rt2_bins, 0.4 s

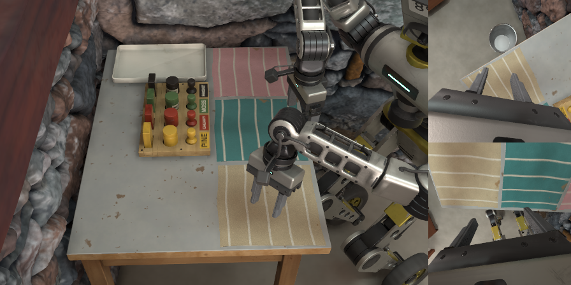R 354 -61 181, 0 0 -100, -20 -98 0, 101. L 550 95 134, 22 12 -97, 34 -94 -4, 49. Base. Camera 940 581 1004, -32 -60 -74, -88 48 0

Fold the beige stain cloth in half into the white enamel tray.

0 137 128 114 128 128 83 35 126 128 119 131 133 71 142 128 128 128
